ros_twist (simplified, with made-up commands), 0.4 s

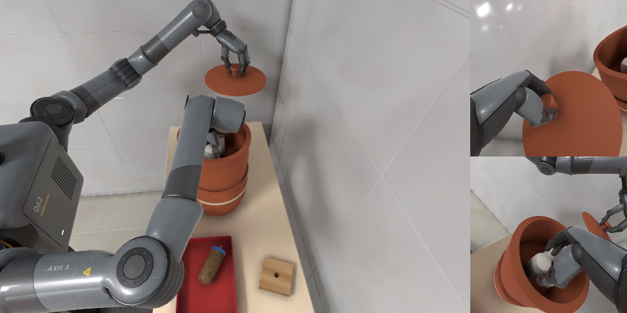R 523 127 350, 1 1 -100, -16 99 1, 52, tips 17 12 124, 27 81 125, 6 81 125, -13 40 67. L 656 426 428, 8 -6 -100, -81 58 -9, 19, tips 17 -29 123, 25 -65 125, 6 -64 124, -14 -58 121. Camera 470 -431 908, 15 66 -74, 98 -20 2

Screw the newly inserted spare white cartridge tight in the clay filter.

right_twist: {linear: {x: 0.004, y: 0.003, z: -0.014}, angular: {x: -0.02, y: -0.01, z: 1.75}}
right_gripper: {position: 0.052}
right_thumb: {thumb_x: 0.000, thumb_y: 0.000, thumb_z: 0.000}
right_index: {index_x: 0.000, index_y: 0.000, index_z: 0.000}
right_middle: {middle_x: 0.000, middle_y: 0.000, middle_z: 0.000}
right_ring: {ring_x: 0.000, ring_y: 0.000, ring_z: 0.000}
left_twist: {linear: {x: 0.000, y: 0.000, z: 0.000}, angular: {x: 0.00, y: 0.00, z: 0.00}}
left_gripper: {position: 0.004}
left_thumb: {thumb_x: 0.000, thumb_y: 0.000, thumb_z: 0.000}
left_index: {index_x: 0.000, index_y: 0.000, index_z: 0.000}
left_middle: {middle_x: 0.000, middle_y: 0.000, middle_z: 0.000}
left_ring: {ring_x: 0.000, ring_y: 0.000, ring_z: 0.000}
